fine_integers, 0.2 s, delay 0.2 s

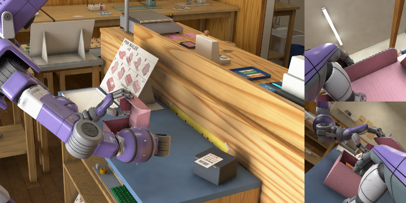R 506 -181 854, 3 58 -82, 2 82 58, 60, tips 15 9 124, 21 84 125, 4 85 125, -13 85 121. L 551 -22 957, 94 -30 -15, -15 1 -99, 52, tips 15 -18 124, 20 -85 123, 5 -84 123, -12 -83 121. Base. Camera -127 -1604 1670, 41 83 -37, 90 -43 3
50649,-18139,85448,493,29742,9470,5991,1455,948,12406,2126,8427,12527,406,8451,12515,-1279,8458,12147,55070,-2208,95705,-11731,15391,-13632,5175,1499,-1762,12428,2001,-8463,12322,490,-8410,12328,-1204,-8269,12088,0,0,0

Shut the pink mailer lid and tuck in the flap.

50572,-18205,84683,537,29905,9181,4484,1464,961,12408,2148,7948,12535,391,7833,12492,-1276,8388,12184,54263,-2135,94428,-13514,16820,-12652,4879,1509,-1649,12427,2114,-7766,12543,594,-8133,12441,-1311,-7633,12141,-1,1,0
